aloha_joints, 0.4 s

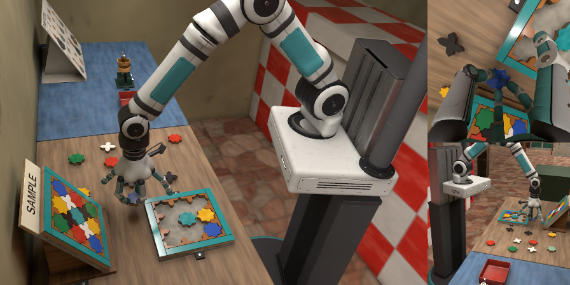R joints -14 37 106 -1 37 -67, 567 125 69, 0 -1 -100, 15 99 -1, 34, tips 0 -25 146, 92 -30 144, 15 18 146, -16 21 147, -100 -32 140. Torso joints 718. Base. Camera 463 877 814, -11 -80 -58, -99 6 10
[-0.244, 0.654, 1.844, -0.011, 0.639, -1.170, 0.22, 0.000, -0.025, 0.146, 0.092, -0.030, 0.144, 0.015, 0.018, 0.146, -0.016, 0.021, 0.147, -0.100, -0.032, 0.140, 0.718, 0.000, 0.000, 0.000]

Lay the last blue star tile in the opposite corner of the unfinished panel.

[-0.287, 0.547, 2.077, -0.004, 0.515, -1.172, 0.12, 0.000, -0.018, 0.143, 0.091, -0.030, 0.144, 0.011, 0.014, 0.144, -0.010, 0.014, 0.144, -0.100, -0.032, 0.140, 0.718, 0.000, 0.000, 0.000]
